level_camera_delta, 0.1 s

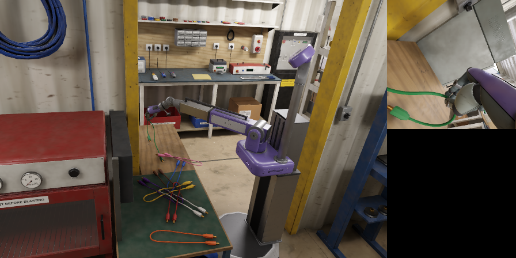R -279 969 2042, -38 89 25, -88 -26 -39, 0, tips 15 40 122, 23 51 120, 6 52 123, -8 28 64, -17 31 57. Base. Camera 1157, 3 45 89, 100 -8 0

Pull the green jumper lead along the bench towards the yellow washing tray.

R482530541506502503500t503519492i498492497m499491495r500500499l501500501 B500500500
